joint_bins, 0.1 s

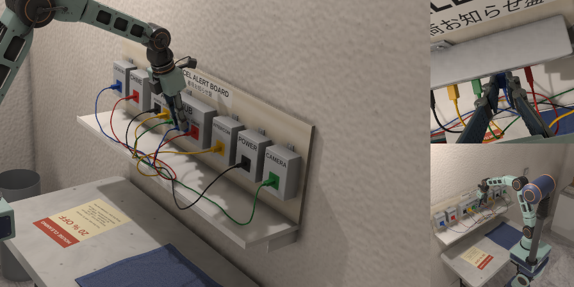R joints 10 23 9 92 -3 45 0, 631 -23 128, 35 1 -94, 0 -100 -2, 15. Torso joints 409. Base. Camera -378 -1409 835, 58 70 -41, 79 -61 7

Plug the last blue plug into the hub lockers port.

128 128 128 128 128 128 128 55 128 128 128 128
